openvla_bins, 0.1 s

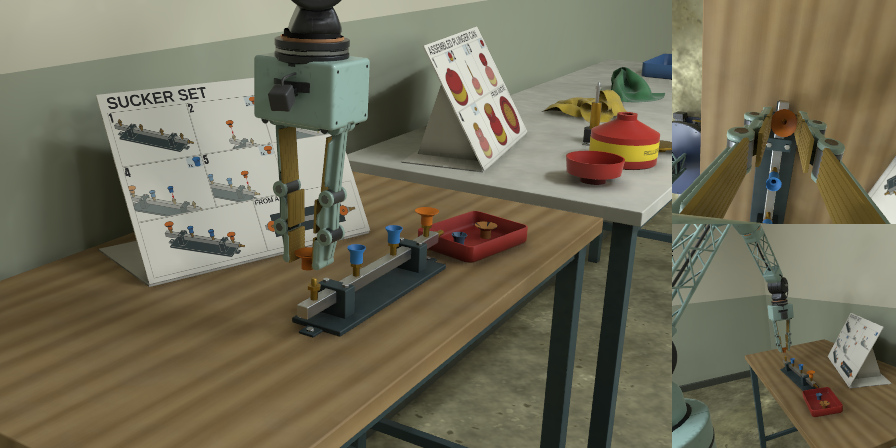R -35 27 1145, -3 95 31, -83 -20 53, 32. Base. Camera 1370, 1 -95 -32

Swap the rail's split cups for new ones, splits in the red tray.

128 132 132 128 128 128 0 128 128 128
